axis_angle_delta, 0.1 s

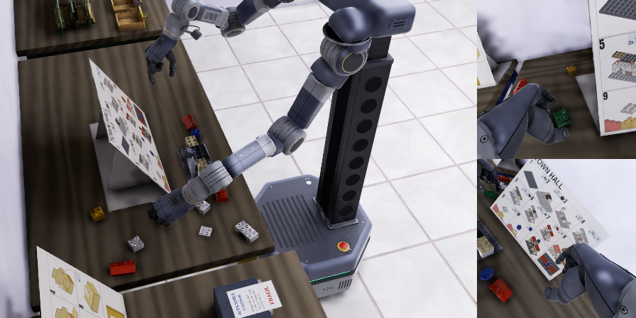R 524 -161 184, 0 0 -100, 94 35 0, 35, tips 15 12 124, 15 81 126, 6 44 75, -9 40 66, -21 39 59. L 620 285 35, 12 -42 -90, -97 -24 -2, 34, tips 15 -13 125, 15 -81 126, 6 -44 74, -10 -40 66, -22 -39 59. Base. Camera 732 1346 1243, -22 -69 -69, -96 29 1

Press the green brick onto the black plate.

right position: 0.0 0.0 0.0; rotation: 0.85 -0.52 0.00 0.1; gripper: 3.5; thumb: 0.0 -0.1 0.0; index: 0.0 0.0 0.0; middle: -0.1 0.0 0.0; ring: 0.0 0.0 0.0; little: -0.1 0.0 -0.1
left position: 0.2 -0.2 0.5; rotation: 0.95 0.30 -0.05 9.3; gripper: 3.4; thumb: 0.0 0.0 0.0; index: 0.0 0.0 0.0; middle: 0.0 0.0 -0.1; little: 0.0 0.0 0.0
base: 0.0 0.0 0.0
